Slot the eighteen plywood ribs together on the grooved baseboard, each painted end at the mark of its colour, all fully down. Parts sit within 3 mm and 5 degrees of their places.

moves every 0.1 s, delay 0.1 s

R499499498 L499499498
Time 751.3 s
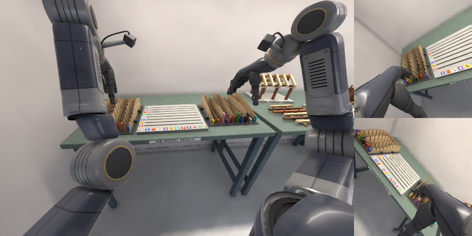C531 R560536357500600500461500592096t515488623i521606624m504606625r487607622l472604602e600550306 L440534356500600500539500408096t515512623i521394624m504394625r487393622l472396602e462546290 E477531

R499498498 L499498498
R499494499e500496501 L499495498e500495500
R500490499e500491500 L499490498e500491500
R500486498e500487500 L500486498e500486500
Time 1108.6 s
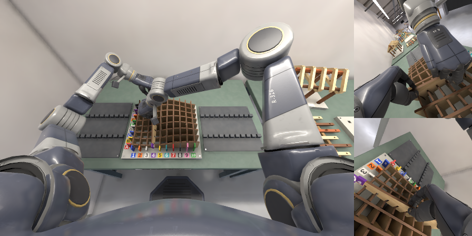C557 R466628340520595523402519505001t515540625i523555625m506556626r490542556l478542551e548534319 L464619367518598496402519505000t515462624i516447625m507455563r490458556l478459551e404582302 E500557

R499490498500500501500 L499489498
R500488498500500502500 L500487498500500502500
R502485498500500504500 L502484499500500504500
R504484499500499505500e514496499 L505483499500500506500e501484509
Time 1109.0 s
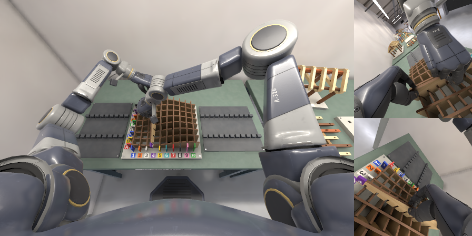C558 R465624339518596523402518505001t515540625i523555625m506556626r490542556l478542551e550533319 L464616366517598496402518505000t515462624i516447625m507455563r490458556l478459551e403581302 E500557

R505485499499499507500e517497499 L506483499499499507500e502482509
R505485499499499507500 L506484499499499507500e504483509
R505485499499499507500 L506484500499499507500
R505485499499500507500 L506484499500499507500
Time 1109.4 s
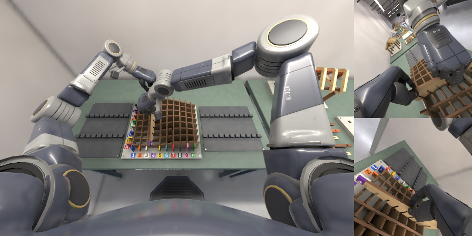C557 R466618340509597522400508504001t515540625i523555625m506556626r490542556l478542551e556531318 L465610367508600495400508504000t515462624i516447625m507455563r490458556l478459551e404574305 E500557

R504486499500500506500 L505485499500499506500
R504488499500499505500 L505487499500500505500
R503493499 L503491499500500504500
hold
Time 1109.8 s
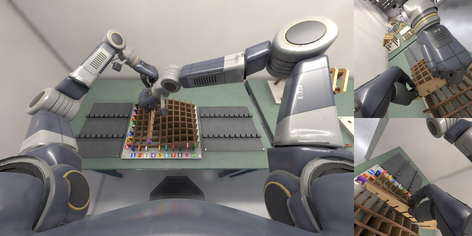C557 R467611340499598521400499502001t515540625i523555625m506556626r490542556l478542551e565532317 L467603367498600495400498503000t515462624i516447625m507455563r490458556l478459551e406568309 E500557

hold
hold
R500499498
R501499498500500501500
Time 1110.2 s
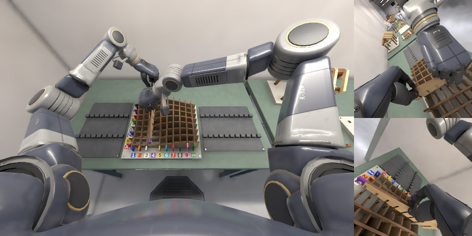C557 R467611340499598521400499502001t514540625i523555625m506556626r490542556l478542551e565532317 L467603367497600494400497502000t515462624i516447625m507455563r490458556l478459551e406567309 E500557

hold
hold
R500500499499500501500 L501501499499500501500
R499502499499501502500 L501503499498500503500
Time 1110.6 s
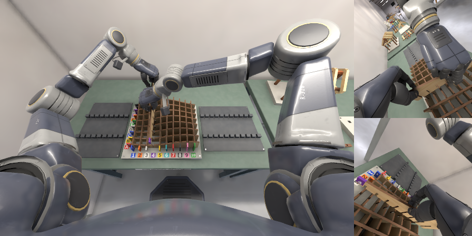C557 R467611340498598521400498502001t514540625i523555625m506556626r490542556l478542551e565533318 L467603367497600494400497502000t515462624i516447625m507455563r490458556l478459551e406567309 E500557

R500507499499501502500t503521492m499487494r500501500 L501507499
R501511498 L501512499
R501513498 L500515499
R500514498e497506502 L500514498
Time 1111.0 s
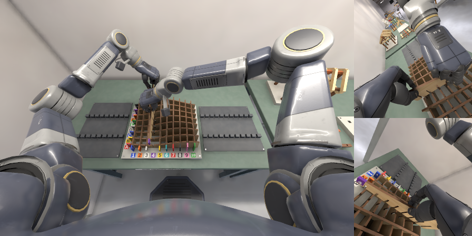C557 R467614340496598520400496503001t515540625i523555625m507556626r490543556l478542551e566535318 L467607367495600492400495502000t515462624i516447625m507455563r490458556l478459551e407568309 E500557

R500514498i499491497m498487493e496507502 L500514499e501505499
R501514499e497509502 L500515500e502505499
R501514499e498509503 L500516500e502506500
R501513499e497508502 L500515500e502507499
